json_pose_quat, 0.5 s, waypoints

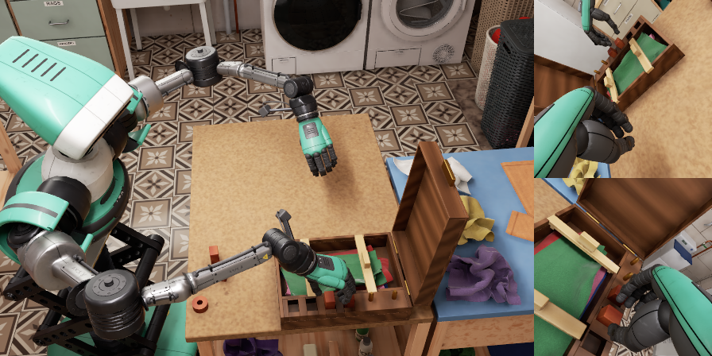R 677 -134 106, 1 0 -100, 95 30 1, 31, tips 15 24 125, 21 70 125, 4 70 126, -13 70 121, -28 73 109. L 608 213 142, 25 2 -97, -29 96 -6, 4, tips 15 -38 125, 21 -56 125, 4 -56 125, -12 -57 121, -27 -59 109. Base. Camera 716 -871 1171, -16 70 -70, 98 18 -4
{"right": {"position": [0.677, -0.134, 0.106], "rotation": [0.005, 0.591, 0.806, 0.003], "gripper": 0.031, "thumb": [0.015, 0.024, 0.125], "index": [0.021, 0.070, 0.125], "middle": [0.004, 0.070, 0.126], "ring": [-0.013, 0.070, 0.121], "little": [-0.028, 0.073, 0.109]}, "left": {"position": [0.608, 0.213, 0.142], "rotation": [0.126, -0.147, 0.981, -0.011], "gripper": 0.004, "thumb": [0.015, -0.038, 0.125], "index": [0.021, -0.056, 0.125], "middle": [0.004, -0.056, 0.125], "ring": [-0.012, -0.057, 0.121], "little": [-0.027, -0.059, 0.109]}, "base": [0.000, 0.000, 0.000]}

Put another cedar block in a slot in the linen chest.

{"right": {"position": [0.510, -0.090, 0.108], "rotation": [0.009, 0.678, 0.735, 0.002], "gripper": 0.038, "thumb": [0.015, 0.020, 0.125], "index": [0.021, 0.073, 0.125], "middle": [0.004, 0.074, 0.126], "ring": [-0.013, 0.074, 0.121], "little": [-0.027, 0.076, 0.109]}, "left": {"thumb": [0.015, -0.037, 0.125], "index": [0.021, -0.057, 0.125], "middle": [0.004, -0.057, 0.125], "ring": [-0.012, -0.057, 0.122], "little": [-0.027, -0.060, 0.109]}}
